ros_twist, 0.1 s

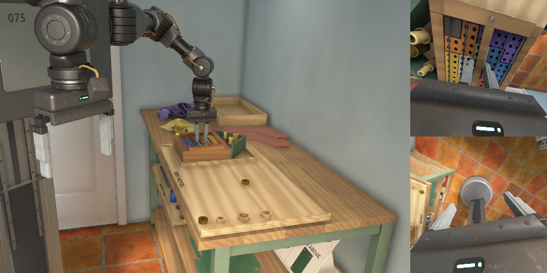R 367 -122 347, 0 0 -100, 0 -100 0, 110. L 64 695 91, 0 0 -100, -66 -75 0, 23. Base. Camera 858 -491 593, -52 79 -33, 83 56 3

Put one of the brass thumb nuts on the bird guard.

right_twist: {linear: {x: 0.000, y: 0.000, z: 0.000}, angular: {x: 0.00, y: 0.00, z: 0.00}}
right_gripper: {position: 0.110}
left_twist: {linear: {x: 0.054, y: -0.023, z: 0.112}, angular: {x: 0.01, y: 0.00, z: -0.04}}
left_gripper: {position: 0.023}
cmd_vel: {linear: {x: 0.000, y: 0.000}, angular: {z: 0.00}}
